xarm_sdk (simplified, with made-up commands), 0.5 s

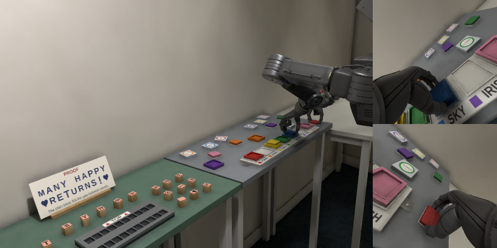R 429 -363 18, 0 0 -100, 98 -18 0, 37, tips 13 14 104, 20 64 105, 5 64 105, -9 34 52, -17 33 47. L 435 -87 38, 0 0 -100, -100 -1 0, 40, tips 13 -12 105, 20 -65 105, 5 -65 105, -8 -36 47, -19 -35 42. Base. Camera -230 1364 555, 64 -71 -29, -75 -66 -5
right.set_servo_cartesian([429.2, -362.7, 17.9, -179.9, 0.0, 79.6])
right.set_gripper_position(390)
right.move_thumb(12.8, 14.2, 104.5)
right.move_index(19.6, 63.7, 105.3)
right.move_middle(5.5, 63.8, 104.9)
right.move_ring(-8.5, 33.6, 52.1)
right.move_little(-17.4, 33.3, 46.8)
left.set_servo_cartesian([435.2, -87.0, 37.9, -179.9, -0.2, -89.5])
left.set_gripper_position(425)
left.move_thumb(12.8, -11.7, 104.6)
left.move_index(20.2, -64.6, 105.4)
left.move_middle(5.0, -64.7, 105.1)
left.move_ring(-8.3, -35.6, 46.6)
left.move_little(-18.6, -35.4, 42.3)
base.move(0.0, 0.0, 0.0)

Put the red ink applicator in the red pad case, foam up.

right.set_servo_cartesian([429.6, -342.2, 52.3, -179.8, -0.1, 84.1])
right.set_gripper_position(232)
right.move_thumb(13.7, 32.2, 101.4)
right.move_index(18.7, 54.3, 104.0)
right.move_middle(4.5, 55.6, 103.0)
right.move_ring(-8.4, 33.5, 49.0)
right.move_little(-17.7, 33.1, 43.8)
left.set_servo_cartesian([437.0, -82.3, 54.4, -180.0, -0.1, -90.0])
left.set_gripper_position(686)
left.move_thumb(12.5, 1.0, 104.6)
left.move_index(20.2, -79.3, 105.5)
left.move_middle(5.0, -79.4, 105.1)
left.move_ring(-8.2, -34.4, 52.7)
left.move_little(-18.6, -34.3, 45.4)
base.move(0.1, 0.0, 0.0)
